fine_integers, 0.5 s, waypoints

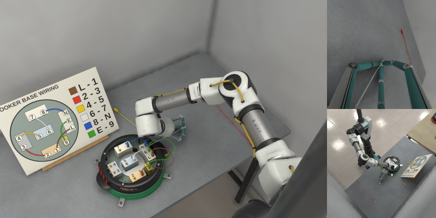R 609 -294 15, 18 -69 -70, -75 -56 36, 8, tips 0 -11 200, 9 5 200, -10 5 200. Base. Camera -43 218 1127, 54 -34 -77, -52 -85 1
60888,-29437,1518,22513,-9444,6132,845,0,-1141,19969,850,466,19962,-969,470,19957,0,0,0

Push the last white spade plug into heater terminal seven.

61107,-30082,3629,20934,-8781,7184,828,0,-1127,19944,876,483,19972,-952,455,19967,-2,11,-2
